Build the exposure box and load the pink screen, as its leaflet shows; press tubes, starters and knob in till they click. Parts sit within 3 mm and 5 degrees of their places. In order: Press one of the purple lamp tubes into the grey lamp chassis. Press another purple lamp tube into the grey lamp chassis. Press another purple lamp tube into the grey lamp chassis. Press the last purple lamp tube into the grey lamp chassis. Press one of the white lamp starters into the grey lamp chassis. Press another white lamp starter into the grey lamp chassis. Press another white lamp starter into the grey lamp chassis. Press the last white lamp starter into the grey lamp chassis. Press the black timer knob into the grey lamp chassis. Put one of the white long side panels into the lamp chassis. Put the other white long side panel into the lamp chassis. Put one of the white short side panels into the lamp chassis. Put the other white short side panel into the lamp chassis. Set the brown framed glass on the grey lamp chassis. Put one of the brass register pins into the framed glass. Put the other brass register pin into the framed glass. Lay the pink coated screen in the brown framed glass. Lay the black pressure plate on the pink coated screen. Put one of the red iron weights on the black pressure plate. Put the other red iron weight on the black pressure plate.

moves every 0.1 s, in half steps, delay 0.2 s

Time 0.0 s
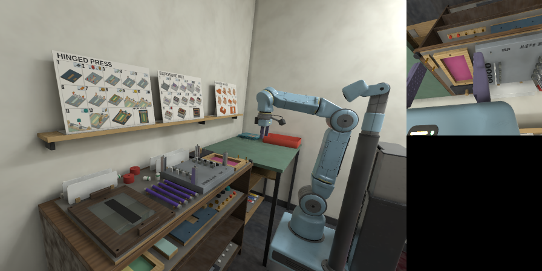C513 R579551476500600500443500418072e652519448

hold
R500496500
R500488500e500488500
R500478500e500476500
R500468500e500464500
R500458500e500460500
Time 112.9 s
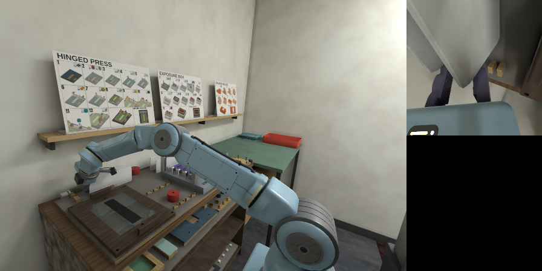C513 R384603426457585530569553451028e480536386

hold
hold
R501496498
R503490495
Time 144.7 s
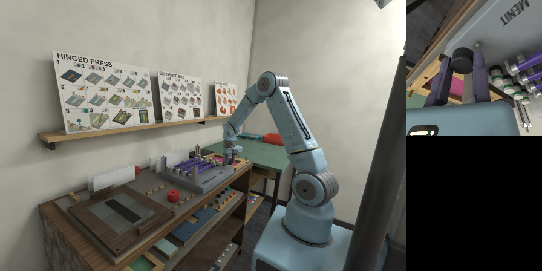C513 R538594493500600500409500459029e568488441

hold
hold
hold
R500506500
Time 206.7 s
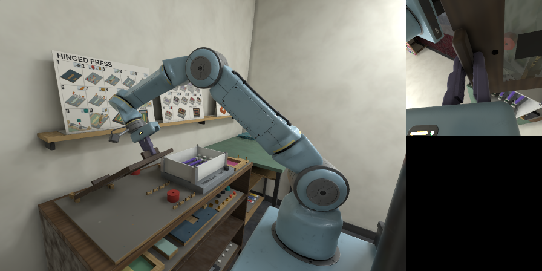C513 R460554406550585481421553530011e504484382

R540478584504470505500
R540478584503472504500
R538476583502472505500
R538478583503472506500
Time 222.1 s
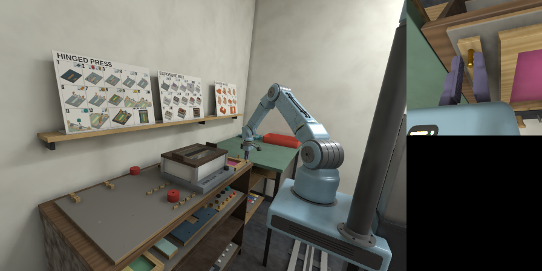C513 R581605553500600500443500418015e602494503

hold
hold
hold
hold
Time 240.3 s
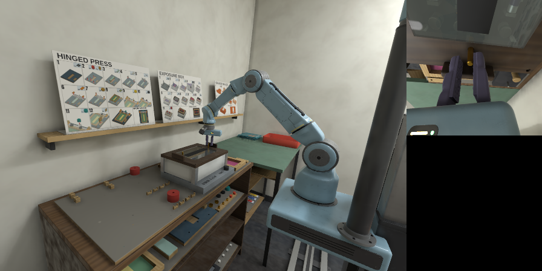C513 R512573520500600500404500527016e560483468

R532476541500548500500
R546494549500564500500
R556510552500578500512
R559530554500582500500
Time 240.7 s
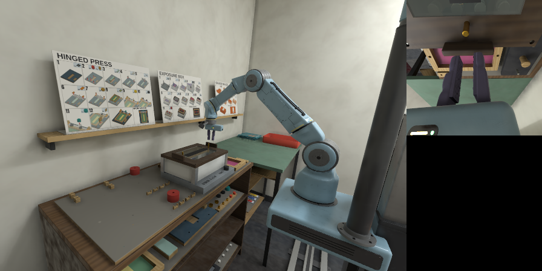C513 R517567527500600500414500552016e562482469

R561544555500584500500
R560554556500582500500e499532534
R562560557501582498500e496540539
R559562554500582500500
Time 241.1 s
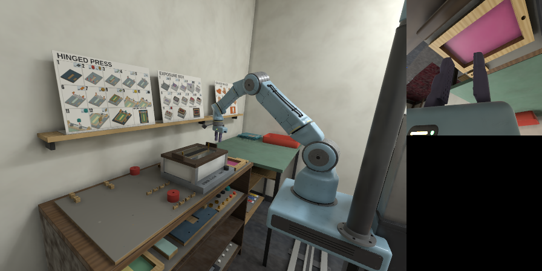C513 R530574539500600500461500592028e561488476

R558562553502582501500
R558560553502580501500
R553554548502572501500
R541540534500554500500
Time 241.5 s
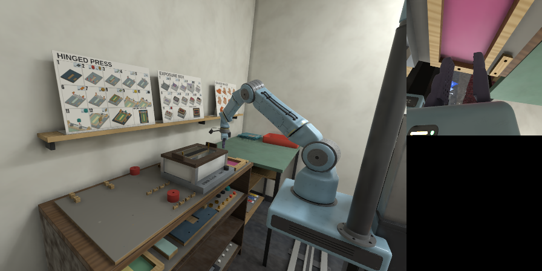C513 R542588551500600500523500597028e560498484

R525524521500532500500
R512512511501518498500
R506506506
R502502501502502501500
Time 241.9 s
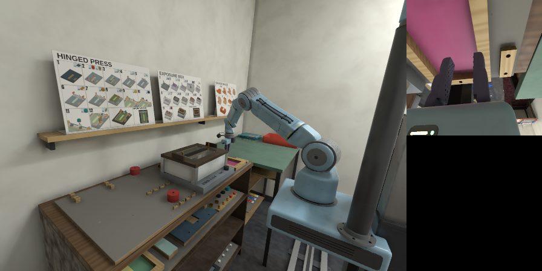C513 R550595558500600500556500583028e559504489

hold
R500500500500500500500
hold
hold
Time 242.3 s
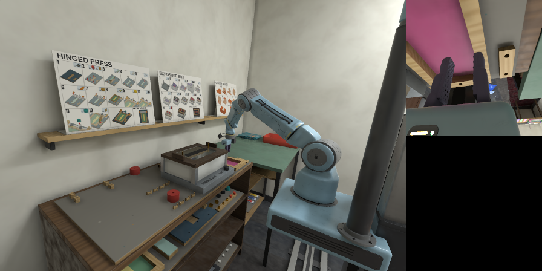C513 R551596559500600500558500581028e559504489

R505512507
R510526515
R513540518
R511546517
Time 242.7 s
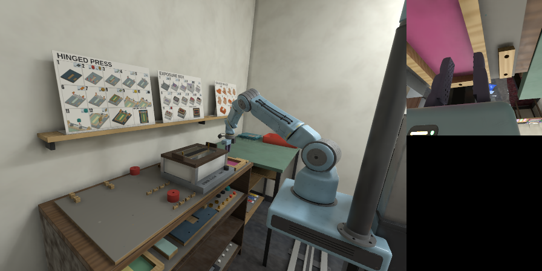C513 R551598560500600500558500581028e560507491

R508546511
R502538501
R497524496
R497512496
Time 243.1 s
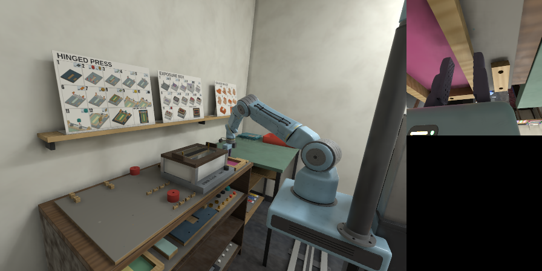C513 R553607563500600500558500581028e560513494

R498506499
R498502499
hold
R501498498500498500471
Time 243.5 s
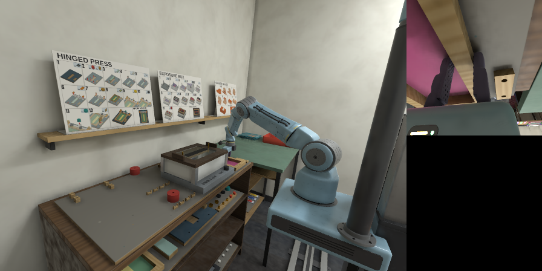C513 R553610562500600500558500581028e559514495

hold
R500500500
hold
hold
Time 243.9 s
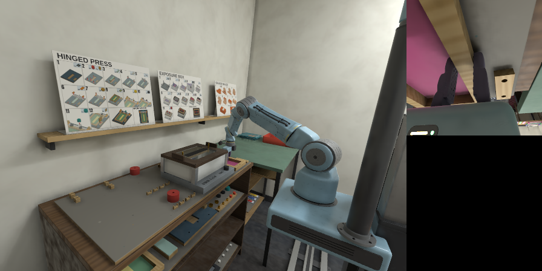C513 R553610562500600500557500582022e559514494

hold
hold
hold
R500488500
R500472500
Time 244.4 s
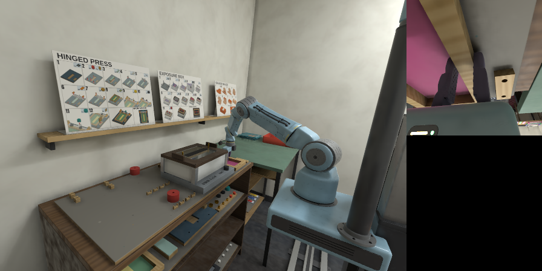C513 R553610562500600500557500582021e559514494

R497446501
R497420501
R494400499
R491388500497498501500
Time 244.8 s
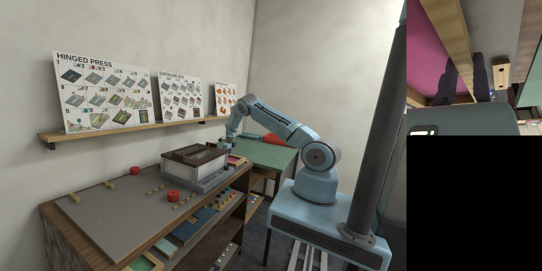C513 R552599562500600501557499582021e560508492

R486384501497496501500
R480386498500492500500
R466398483500484500500
R447416468499472502500
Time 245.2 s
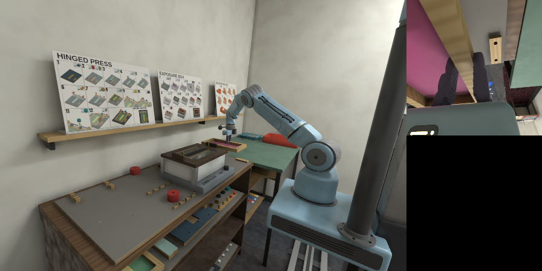C513 R550574562500600500554500584021e563497486

R429440451499460502500
R415460439500450500500
R408480431498446499500
R409494429498444499500e481486464
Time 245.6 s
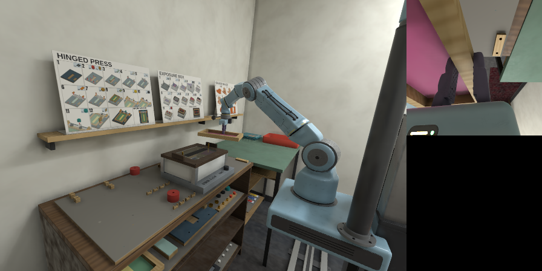C513 R535560552500600501527500596021e561489477

R410504427497444501500
R411506425499444502500
R409512424497442501500
R409512424497444501500
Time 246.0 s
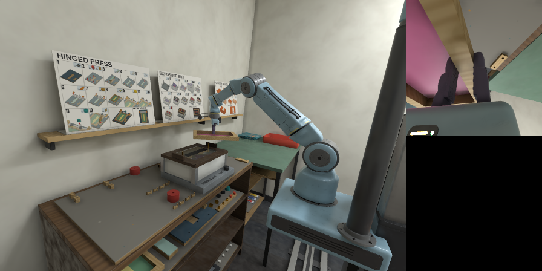C513 R515560535500600500484499599021e556487469

R411512425498444499500
R410510423498444499500
R409512424500444500500
R417514431499448502500
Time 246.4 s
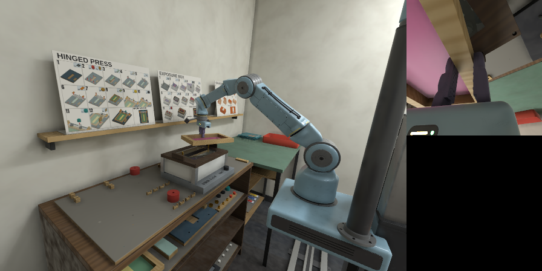C513 R495563518500600500443500582021e549490462

R434518445497458501500
R458516465498474499500
R479510484500486500500
R490504492
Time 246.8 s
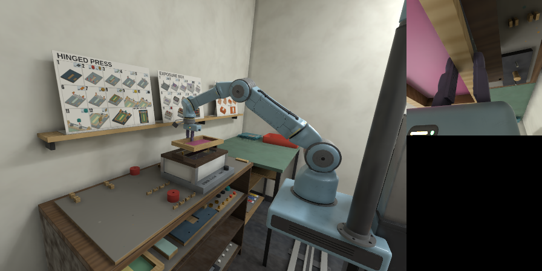C513 R481567507500600500420500560021e543495459

R497500496498498499500
hold
hold
R502500501501500498500
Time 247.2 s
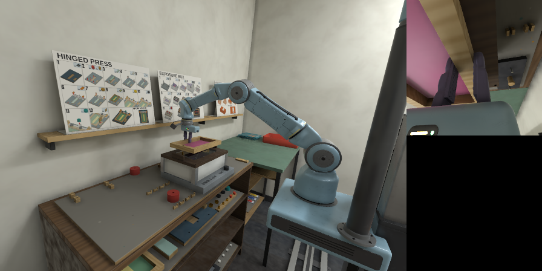C513 R480567505499600499418500558021e542495458

hold
hold
R500504500
R500508500
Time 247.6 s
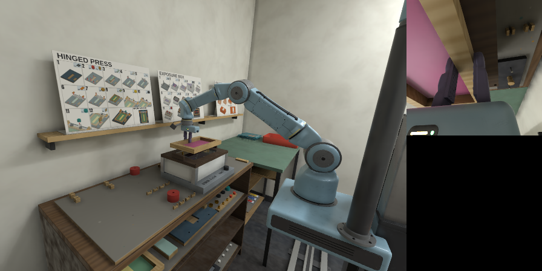C513 R480568506500600500418500558021e542495458

R500514500
R501514498
R501512498
R501506498
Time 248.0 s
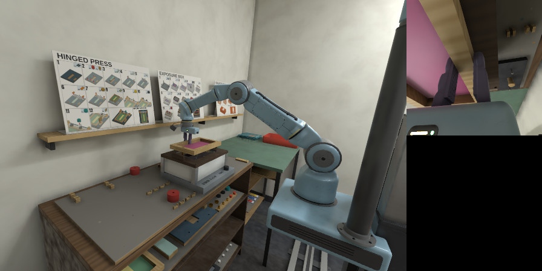C513 R480570506500600500418500558021e542496458

R500502500
hold
hold
hold
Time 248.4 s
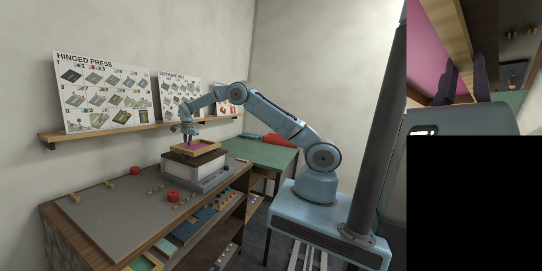C513 R480571506500600500418500558021e541497459

R500506500
R501514498
R503520499
R503522499
R500518500
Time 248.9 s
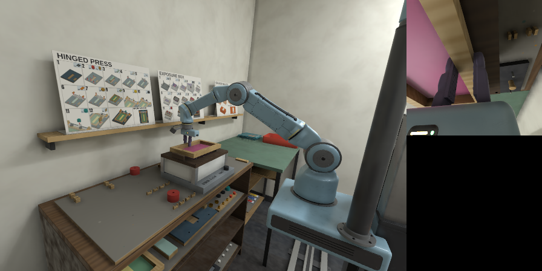C513 R480574505500600500418500558021e541498459

R500512500
hold
hold
R500502500500500500510
